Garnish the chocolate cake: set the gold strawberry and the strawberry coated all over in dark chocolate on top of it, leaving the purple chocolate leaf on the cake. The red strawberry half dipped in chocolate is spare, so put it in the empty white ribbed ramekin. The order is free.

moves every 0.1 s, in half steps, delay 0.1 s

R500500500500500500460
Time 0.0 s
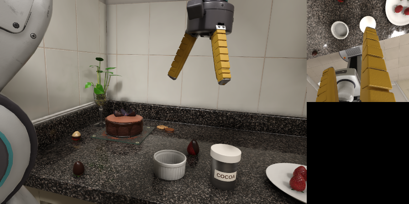C511 R525506355500600500596500473101e479435309

R501504506500500500460
R503510514500500500460
R505524531
R509538549
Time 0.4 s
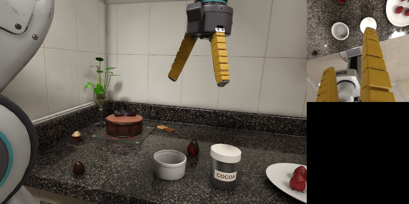C511 R526509358500600500596500472094e480437311

R512552565500502500461
R513560578
R514566584500502500500
R514566586500504500500
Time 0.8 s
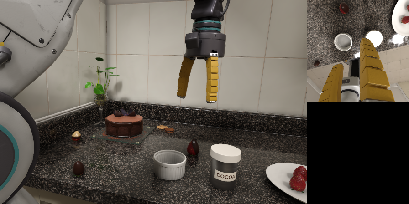C511 R528519371500600500596500472066e485442320

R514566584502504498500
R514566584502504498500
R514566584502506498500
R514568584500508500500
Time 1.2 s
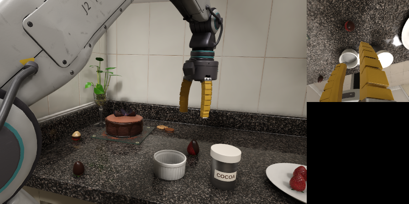C511 R531533389500600499595500468056e492454336

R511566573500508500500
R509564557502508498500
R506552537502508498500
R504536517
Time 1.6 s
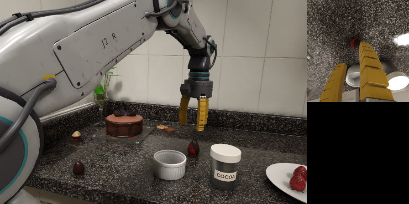C511 R533547404500600499593500463056e497471349

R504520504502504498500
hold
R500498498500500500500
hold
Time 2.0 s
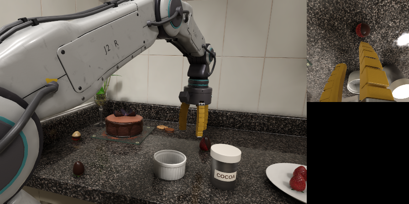C511 R533551405500600500592500461056e498475351

R500500500
hold
R504500502
R509500507502500498500
R519502514506502497500
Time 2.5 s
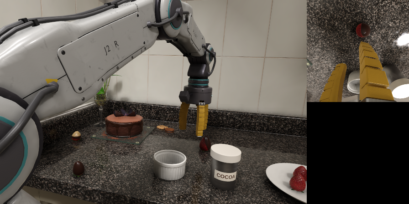C511 R534551406500600500592500461056e499476351

R532502523509504495500
R539504528509504495500
R541504530509502493500
R532504525509502495500
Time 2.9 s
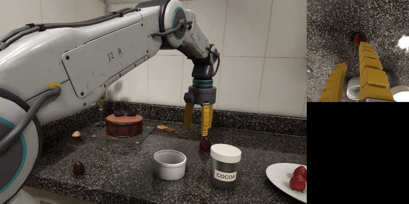C511 R539552410503600505591499459056e501481352

R522502518506502497500
R511500509
R506500503502500498500
hold
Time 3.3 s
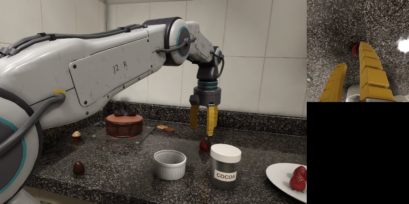C511 R545552414506599509591498458056e503487354

hold
R500500500500500500488
R500508502
R502522502
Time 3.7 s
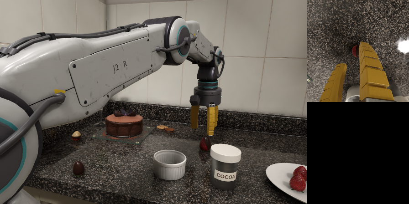C511 R545552414506599509591498458056e503488354

R504540504
R506550505
R504544504
R502530502
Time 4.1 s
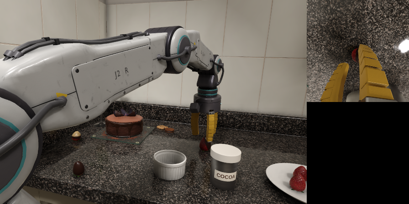C511 R546561415506599509591498458046e504493355

R500514500
R500504500
hold
R500498500500500500479
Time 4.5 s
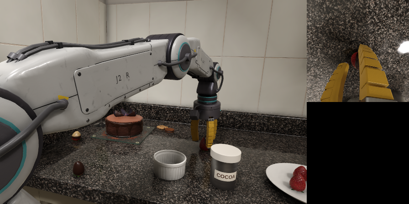C511 R546564415506599509591498458046e504494356

hold
hold
R500500498
hold
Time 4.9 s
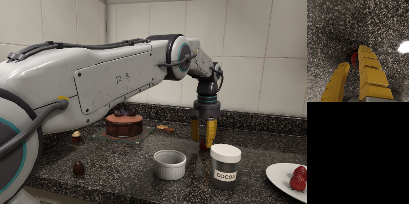C511 R546564415506599509591498458035e504495356

hold
hold
hold
R500498498
R500492498500500500496
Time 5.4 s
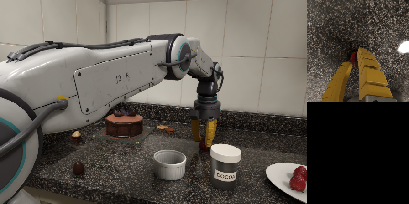C511 R546564415506599509591498458029e504494356

R500482498
R498466496
R497454494
R495446493
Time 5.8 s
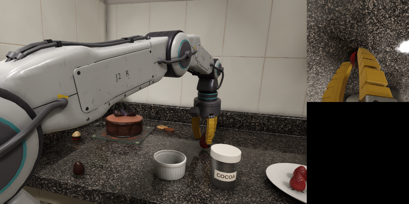C511 R546559415506599509591498458029e504490355

R495448493
R496460496
R498476496
hold
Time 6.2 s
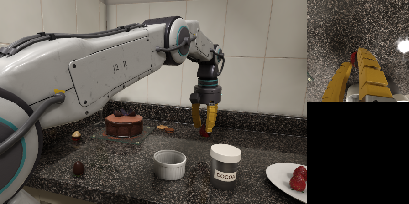C511 R545550414506599509591498458029e503486354

hold
hold
hold
R495498493
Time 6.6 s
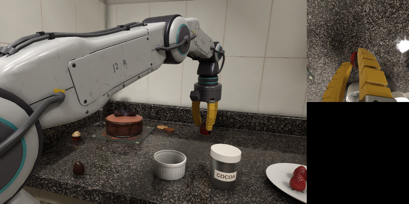C511 R545549414506599509591498458029e503486354

R487498485
R473496469498498502500
R460498454
R447496441496498504500
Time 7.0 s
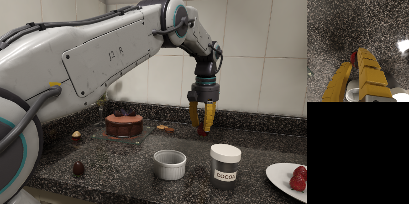C511 R541549410506599508591498459029e501479351

R438496430494498503500
R435498425493498505500
R433498423493496505500
R435498423491496505500
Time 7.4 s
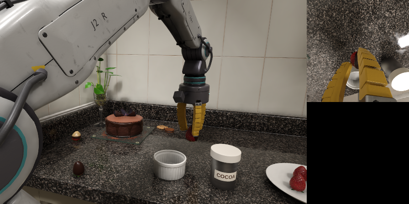C511 R526548393503600505592499461029e492458340

R437498426493496505500
R444500434494498503500
R455500447496498504500
R469500465496498504500
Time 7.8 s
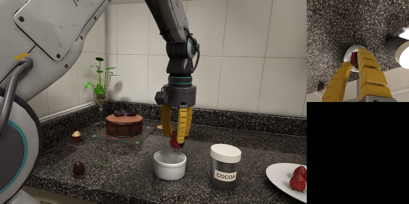C511 R514548380501600501593500463029e485448333

R482500478
R493500489
hold
hold
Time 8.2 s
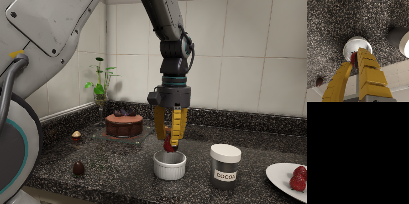C511 R512548377500600500593500463029e484447331

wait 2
R500508500
R500520500
R500538500
R502550502
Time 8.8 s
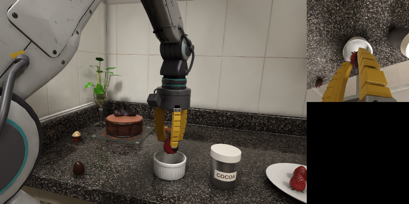C511 R511551377500600500593500463029e485449333

R502544500
R500532500
R500522498
R500518500500498500510
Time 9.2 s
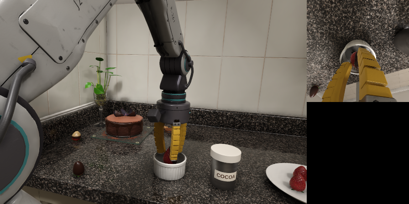C511 R512559377500600500593500463029e487452336

R500510500
R500504500500500500500
hold
hold
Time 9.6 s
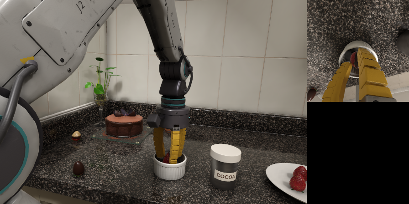C511 R511561377500600500593500464034e487453337

R502500500500500500495
hold
hold
R502500500500500500493
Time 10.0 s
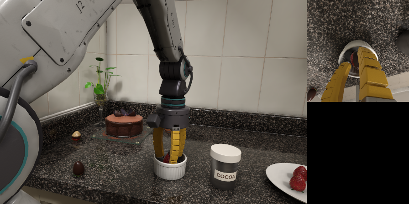C511 R511561377500600500593500464034e487453337

hold
hold
R500490500
R496476498500500500524
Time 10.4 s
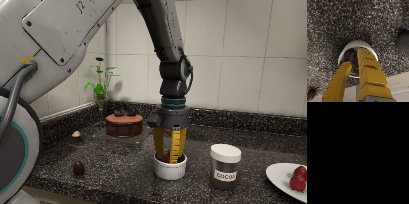C511 R512561377500600500593500464030e487453337

R480462496502498500500
R459458492502494498500
R429468487504488496500
R405484485506484497500
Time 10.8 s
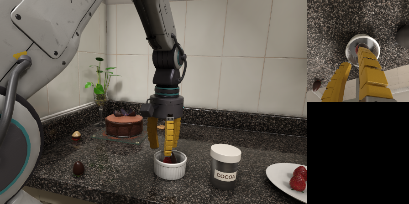C511 R503553375501600502595500468042e480446332

R393490482508480497500
R391492481508478497500
R391492481508476499500
R391492483508476499500
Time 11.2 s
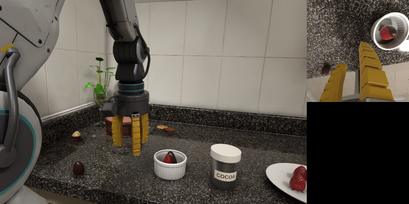C511 R480551372503600509599499483056e468439325

R391492483508474499500
R391494485508472501500
R401504488508474501500
R417514490506480503500
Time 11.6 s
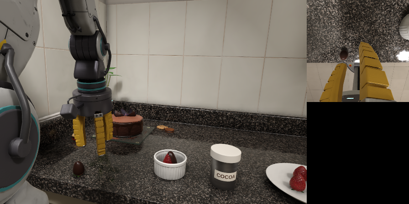C511 R461550369501599515600499500056e460437321

R444520495504488502500
R472522501
R490516501
hold
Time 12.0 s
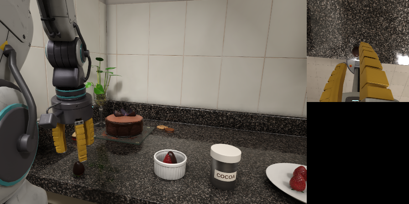C511 R451554368499598517600500508056e455437322

hold
hold
R502506502500500500484
R502516504
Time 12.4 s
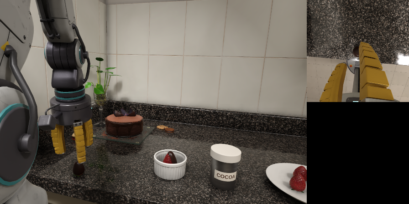C511 R451555368499598517600500508056e455438323

R499530508
R499542508
R499546510
R501544508
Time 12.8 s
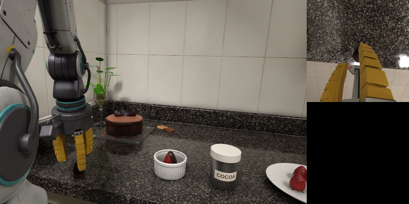C511 R451562369499599517600500508047e454441329

R501532506
R502520502
R502508502
R502502500500498500500
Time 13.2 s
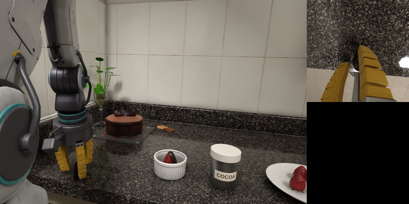C511 R450568370499599517600500508041e453445337

hold
R502500498500500500481
hold
R502500500
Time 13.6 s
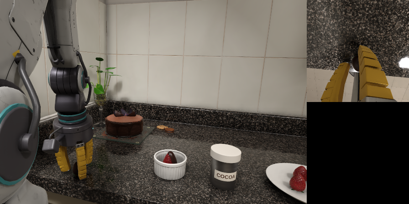C511 R451568370499599517600500508041e453446337

hold
hold
hold
hold
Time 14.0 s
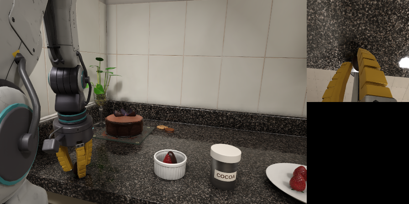C511 R451568370499599517600500508027e453446337

R502494500
R502484498
R502466498
R502454496
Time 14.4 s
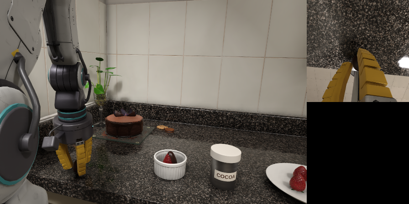C511 R451564370499598517600500508027e454443333

R502448496
R502450498
R502462498
R502476498
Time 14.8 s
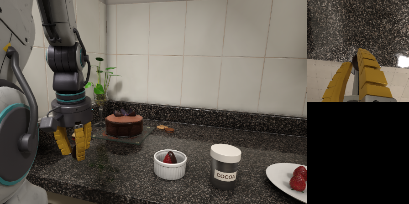C511 R451555370499598517600500508027e454439326

R502488500
hold
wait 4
R504502500
hold
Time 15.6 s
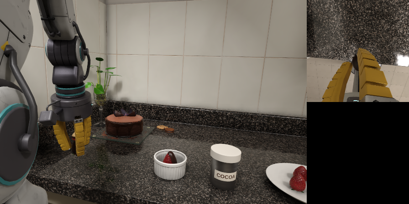C511 R451553370499599517600500508027e455438323

hold
hold
R505498511500502500500
R510496523500504500500
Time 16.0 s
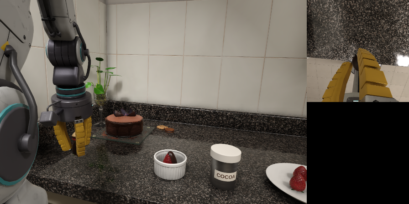C511 R451553370499598517600500508027e455438323

R518494546500506500500
R526490567502508500500
R532488585502510500500
R537486596502510500500
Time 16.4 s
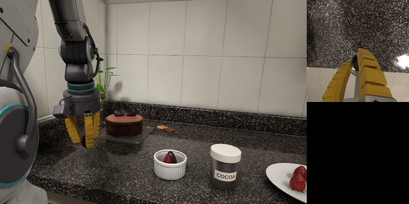C511 R455551383500598518600500502027e457441329

R539486600500510500500
R539486600502510500500
R538486602502508500500
R538484602502508500500
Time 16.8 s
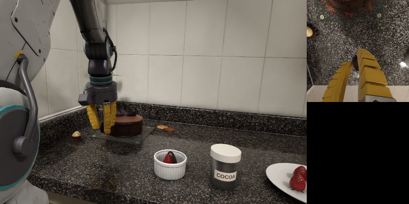C511 R463548405501598517600500495027e460449341

R538484602502506500500
R539484600504506500500
R537486596504506500500
R533486592
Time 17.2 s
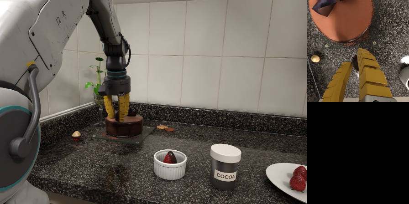C511 R471545426502598518600500490027e464461353

R529490579502504500500
R524494563
R521498552504502500500
R518502546
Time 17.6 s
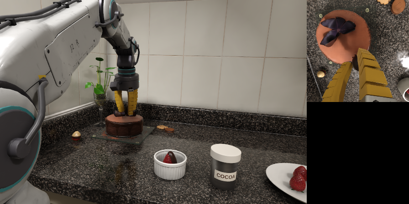C511 R476544440502598518599500488027e467477363

R511518531502502500500
R506532517
R503530506
R502520502502500500511
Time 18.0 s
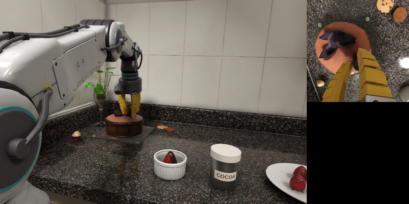C511 R477549445502598518599500487027e467486367

R502508498
hold
R502500498
hold
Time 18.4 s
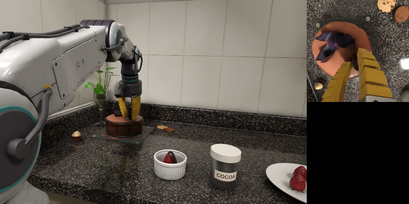C511 R477551445503598519599500487035e468487367

hold
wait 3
R500498498
R500496498
hold
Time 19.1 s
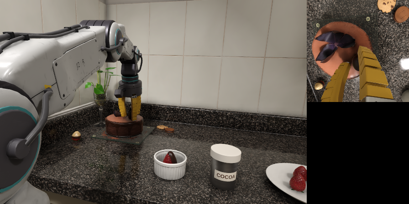C511 R477551445503598519599500487038e467486367

hold
hold
R500490496
R499478492500498500517
R491462487
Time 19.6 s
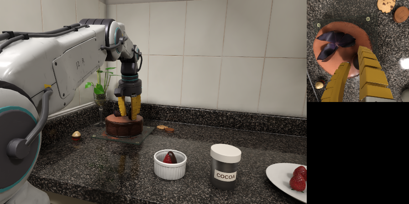C511 R477549444503598519599500488038e467485367

R478456480498496500500
R448474473498490500500
R423498468498486500500
R407510467496484500500
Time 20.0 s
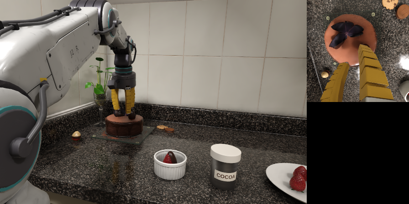C511 R467544439501598518600500494053e462475363

R405512465496482500500
R405514465496480500500
R405512465498480500500
R405514467498482500500
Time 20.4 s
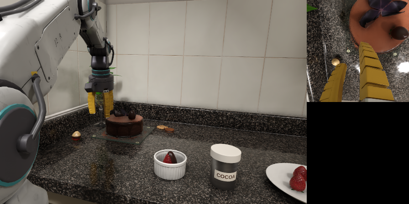C511 R446547433499599516600500508056e452468359

R409516467496482500500
R422522474496484500500
R440528480498488500500
R465530489500492500500
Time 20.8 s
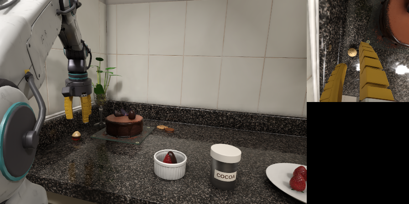C511 R429551427497599514598500519056e444468358

R484524494
hold
hold
R502500500
